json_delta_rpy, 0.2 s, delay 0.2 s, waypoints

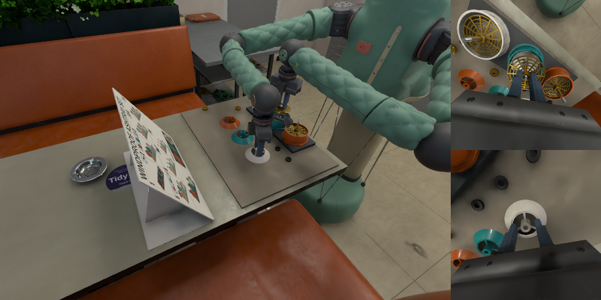R 784 16 790, 0 0 -100, 51 86 0, 37. L 596 -71 866, 0 0 -100, -25 97 0, 16. Base. Camera 1242 450 1351, -43 -60 -68, -82 57 1

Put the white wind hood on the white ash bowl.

{"right": {"position": {"x": 0.1, "y": 0.0, "z": -0.9}, "rotation": {"roll": -0.1, "pitch": 0.0, "yaw": 0.0}, "grip": 0.00}, "left": {"position": {"x": -0.1, "y": -0.3, "z": -5.1}, "rotation": {"roll": 0.1, "pitch": -0.1, "yaw": -0.2}, "grip": 0.00}, "base": {"forward": -0.4, "left": 0.3, "turn_left": 0.0}}
